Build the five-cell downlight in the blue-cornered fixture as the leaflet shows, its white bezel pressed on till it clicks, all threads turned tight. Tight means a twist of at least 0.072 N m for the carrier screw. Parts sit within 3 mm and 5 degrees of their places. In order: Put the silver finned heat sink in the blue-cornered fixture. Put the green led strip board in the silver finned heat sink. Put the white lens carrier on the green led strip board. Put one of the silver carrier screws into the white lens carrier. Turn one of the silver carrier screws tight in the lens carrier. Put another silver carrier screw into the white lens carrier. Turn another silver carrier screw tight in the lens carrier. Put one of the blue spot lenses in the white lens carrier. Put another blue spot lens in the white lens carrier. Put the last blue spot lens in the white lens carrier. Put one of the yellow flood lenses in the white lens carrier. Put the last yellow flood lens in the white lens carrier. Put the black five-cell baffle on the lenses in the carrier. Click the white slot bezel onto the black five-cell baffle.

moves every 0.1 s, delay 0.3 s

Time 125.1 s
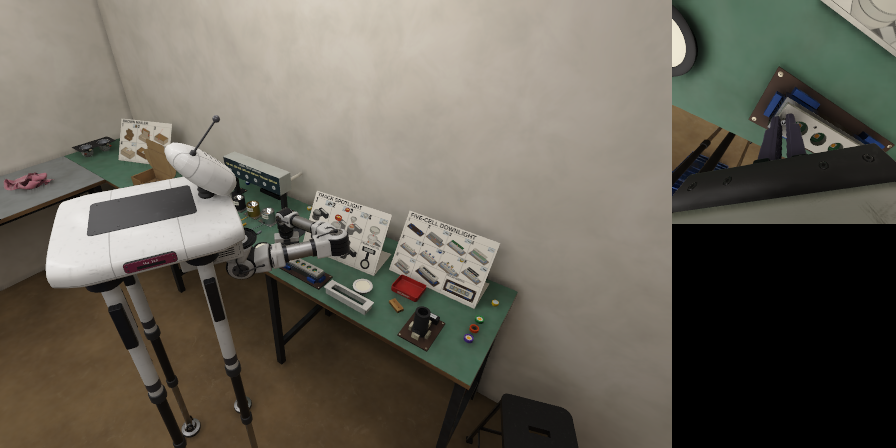C535 R443799611500600500600500494008e502727543

R501500500500556500500e501505498
R501500500500556500500
R501500500500556500500
R501500499500556499500
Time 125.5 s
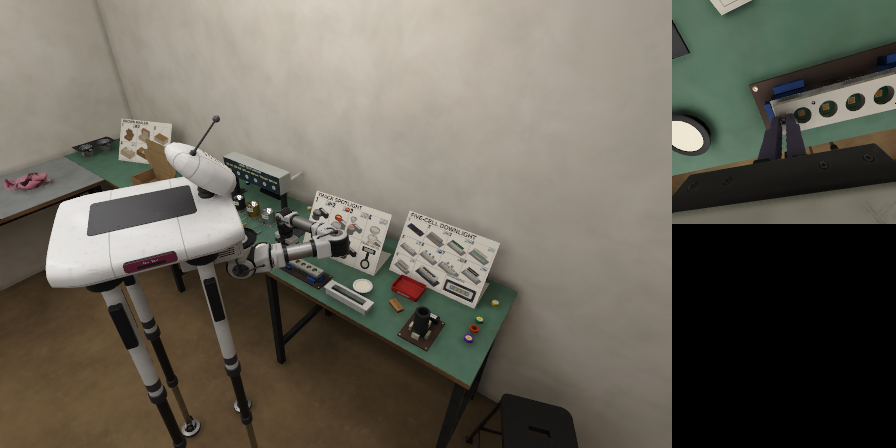C535 R443799611500600500563500422008e502728543

R501500499500556499500
R501500499500556500500e500505499
R501500499500556500500
R501500499500555500500
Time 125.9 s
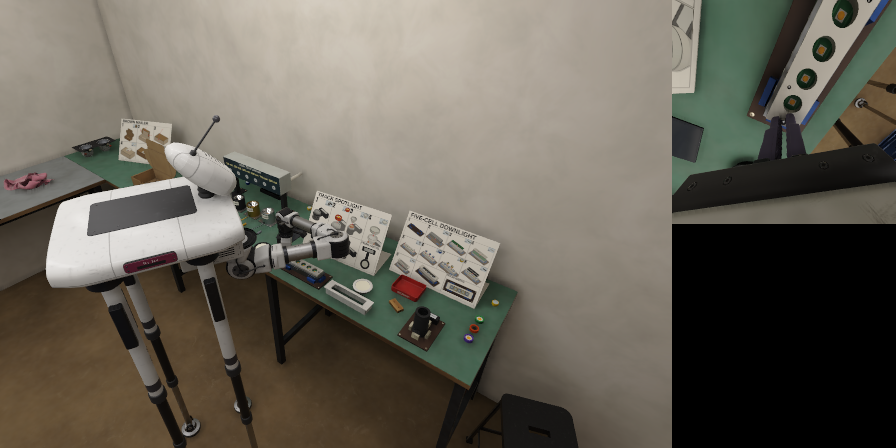C535 R443799611500600500484500401008e502729543

R501500499500556499500
R501501498499556499500
R501501498499556500500e500507500
R501501498500556500500
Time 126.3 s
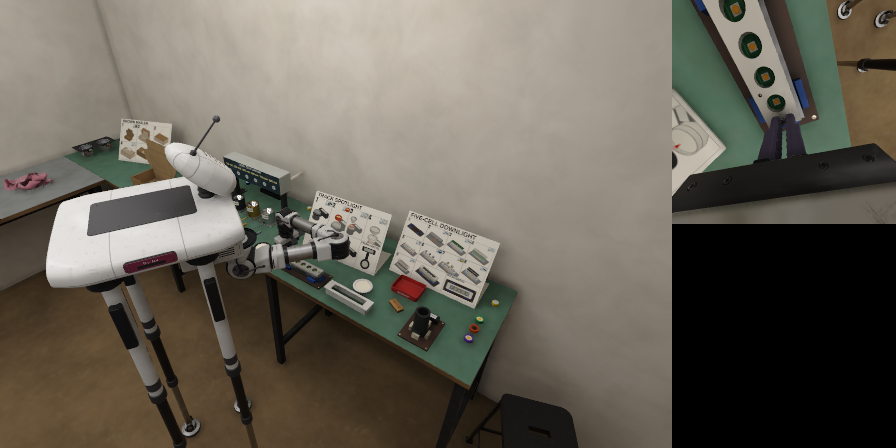C535 R443799611499600501416500445008e502730543

R500500498500556500500
R500500498500556500500
R500501498499555500500
R500501498499555500500
